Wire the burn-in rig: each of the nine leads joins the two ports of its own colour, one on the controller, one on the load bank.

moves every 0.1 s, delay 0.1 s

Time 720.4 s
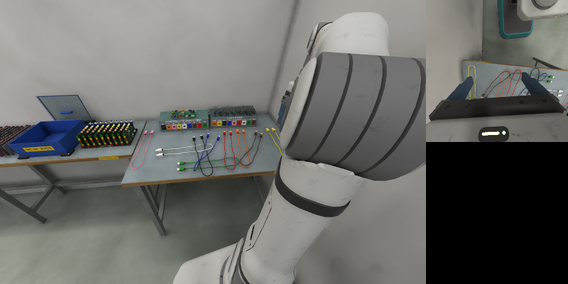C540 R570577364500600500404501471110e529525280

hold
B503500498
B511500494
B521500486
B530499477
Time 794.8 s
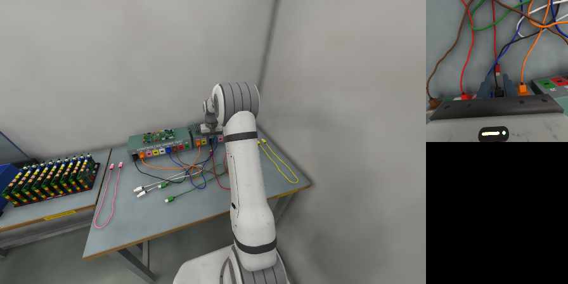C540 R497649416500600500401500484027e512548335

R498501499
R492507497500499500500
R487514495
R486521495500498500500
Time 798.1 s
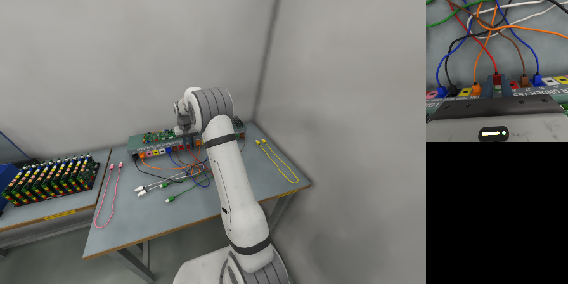C540 R459651411501600500404501472017e494553335

R485524499
R496517500
hold
hold
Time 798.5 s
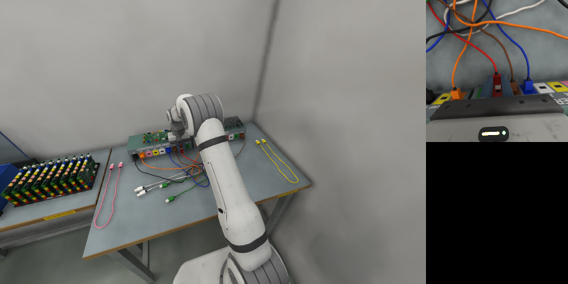C540 R455657411500600501404500471017e491556337

hold
R500500503
R499500506
R498500507
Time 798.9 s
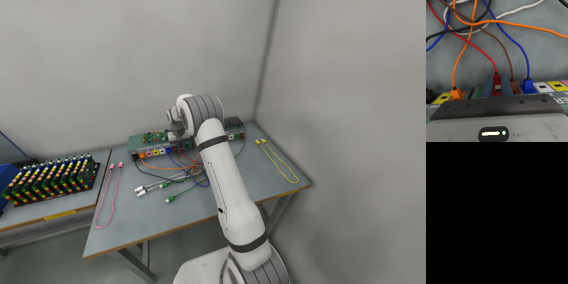C540 R454657412500600501404500471017e491557337

R497500507
R496500511
R495500515
R496500513
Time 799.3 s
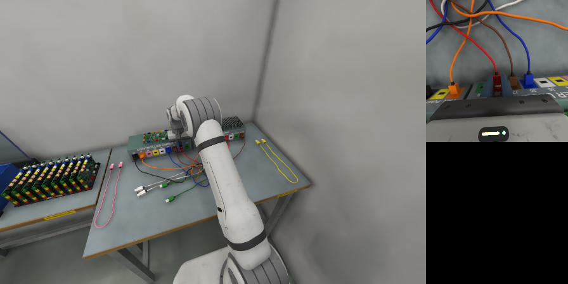C540 R453657417500600499404500471017e490561341

hold
R499500503
R501500499
R501500499502500500500
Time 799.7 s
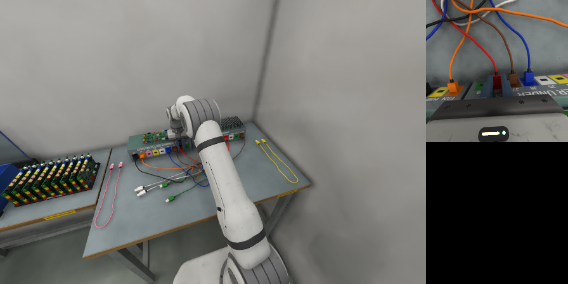C540 R453657417500600500404500471017e490561341

hold
R501500499
hold
R501500499500500500510
hold
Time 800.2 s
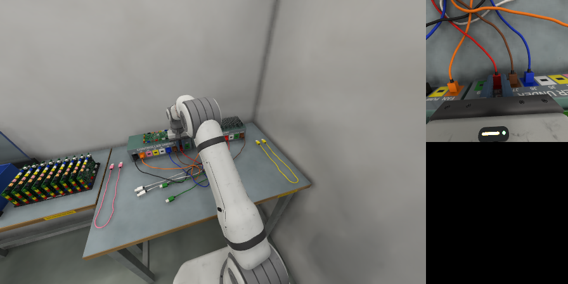C540 R453657416500600501404500471018e490560340

hold
hold
R500497499
R499485496500498500500
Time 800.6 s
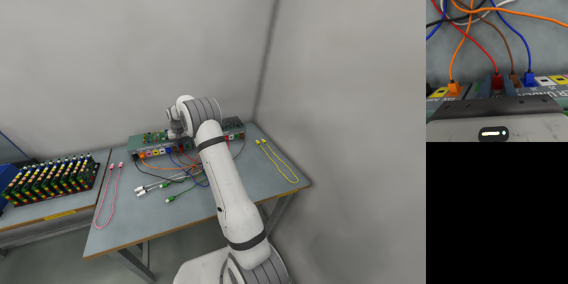C540 R453657416500600501404500471027e490560340

R497473490500492500500
R492478473500478500500
R488490455499464500500
R485498445499457500500
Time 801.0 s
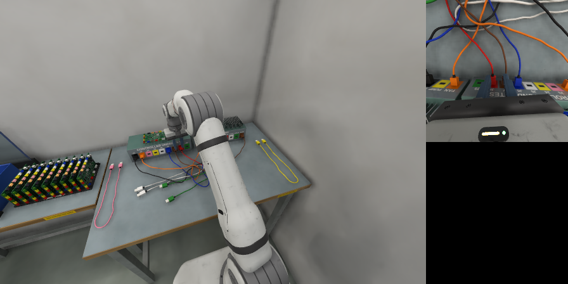C540 R450649405500600501418500443027e491551331

R485499444500456500500
R485499444500456500500
R486499445499456500500
R486500445499456500500
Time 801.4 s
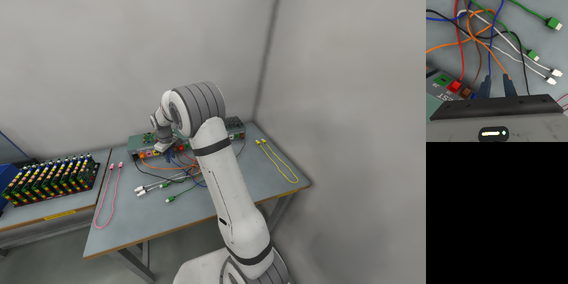C540 R444649381500600501470500405027e490542317

R486500446499457500500
R487500451500461500500
R490500461500468500500
R494499478499481500500
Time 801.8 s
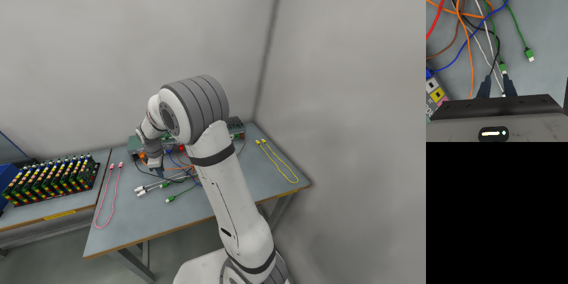C540 R438649361500600501526501403027e491537306

R498499492
hold
hold
R507510503500499500500
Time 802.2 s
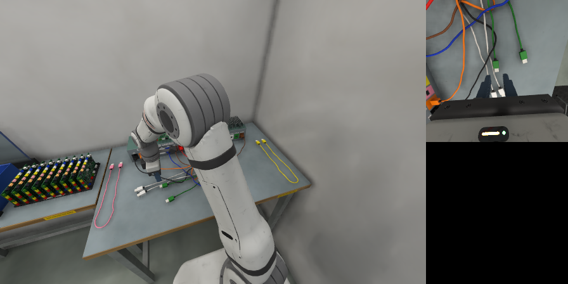C540 R438649359500600500532500405027e491536305

R513521506500497500500
R512529506
R506532502500499500500
R502529500
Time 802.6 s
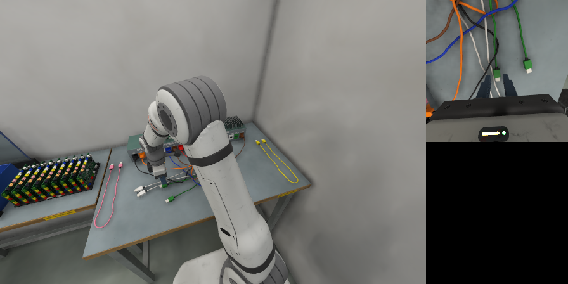C540 R442660361500600500534500406027e488539310

R500521500
R500510500
R500503500
hold
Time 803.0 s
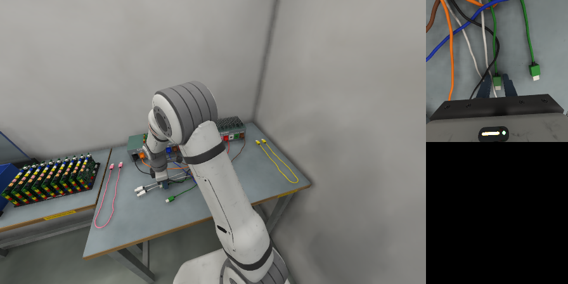C540 R442666361500600500534500406027e486542312

R500500500500500500473
hold
hold
hold
hold
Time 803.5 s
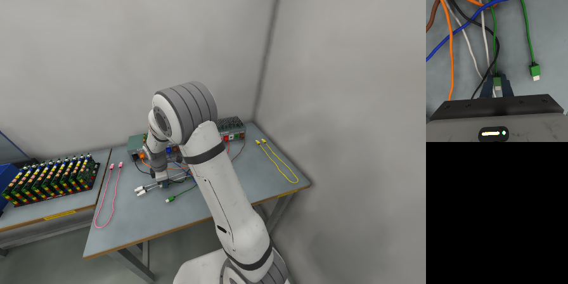C540 R442666361500600500534500406017e486542312

hold
R487492495500501500500
R476483491500504500500
R474471490500517500500
R480462493500531500500
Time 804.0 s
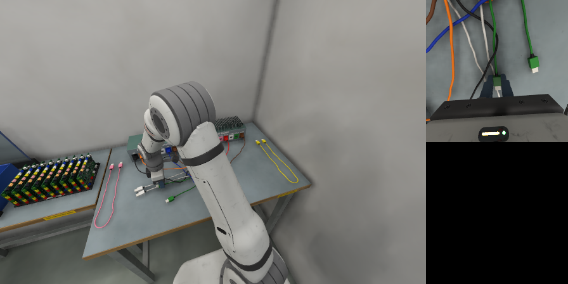C540 R436661358500600500529500404017e485540309

R487459496500540500500
R494462502500543500500
R506471517500543500500
R517482534500541500500
